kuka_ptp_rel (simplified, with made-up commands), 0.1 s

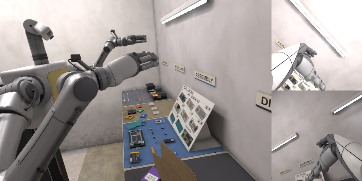R joints 14 59 18 129 -103 40 -113, 508 -221 553, 36 90 -24, 88 -24 41, 104, tips 9 -10 133, 25 112 135, 7 113 135, -11 113 131. L joints 0 75 38 132 72 -45 109, 532 412 655, 56 -82 -11, -83 -55 -6, 104, tips 9 10 133, 25 -113 135, 7 -112 135, -11 -113 131. Torso joints 833. Base. Camera 512 -777 628, -4 96 -28, 99 0 -13

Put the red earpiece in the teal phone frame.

L: GRIP(85.2)
L: SET_index({index_x -3.2, index_y 0.0, index_z 0.0})
L: SET_middle({middle_x 0.0, middle_y 29.6, middle_z -19.0})
L: SET_ring({ring_x 0.0, ring_y 29.0, ring_z -10.0})
